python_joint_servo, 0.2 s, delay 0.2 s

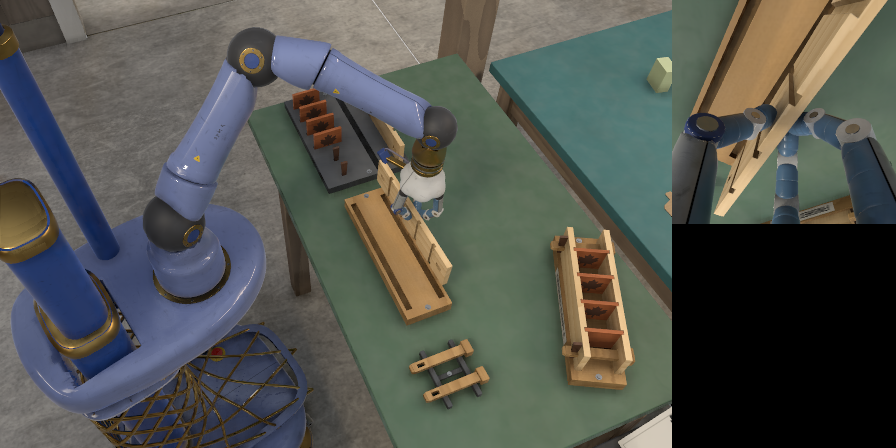R joints -13 38 -58 94 36 71 -43, 483 -199 121, -2 6 -100, 98 -20 -3, 6, tips 0 -15 145, 5 7 142, -5 7 142. Torso joints 506. Base. Camera -102 -747 1153, 34 48 -81, 81 -59 -1
arm.servo_j([-0.235, 0.671, -1.020, 1.645, 0.636, 1.237, -0.744])
arm.gripper.move(0.006)
arm.move_thumb(0.000, -0.015, 0.145)
arm.move_index(0.005, 0.007, 0.142)
arm.move_middle(-0.005, 0.007, 0.142)
torso.move(0.506)
base.move(0.000, 0.000, 0.000)

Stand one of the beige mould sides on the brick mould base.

arm.servo_j([-0.205, 0.693, -1.005, 1.656, 0.657, 1.212, -0.749])
arm.gripper.move(0.012)
arm.move_thumb(0.000, 0.008, 0.133)
arm.move_index(-0.015, -0.008, 0.126)
arm.move_middle(0.015, -0.008, 0.126)
